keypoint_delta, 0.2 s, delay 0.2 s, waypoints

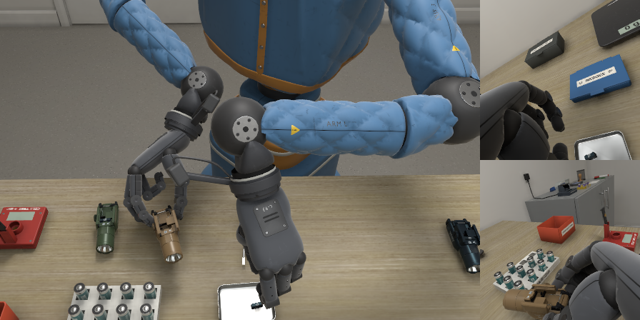R -123 582 433, 19 67 -72, -96 -2 -28, 28, tips 17 24 123, 25 68 124, 6 70 125, -13 42 57. L 32 564 306, 0 100 0, -43 0 90, 5, tips 17 -31 107, 25 -62 109, 6 -44 75, -13 -40 67. Camera 1397, 0 73 69, 100 0 0

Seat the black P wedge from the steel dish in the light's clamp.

R454474515468482472494481487t503528491i499486496m500484494r500500500 L500519500498500504502500496t500500500i500500500m500500500r500500499
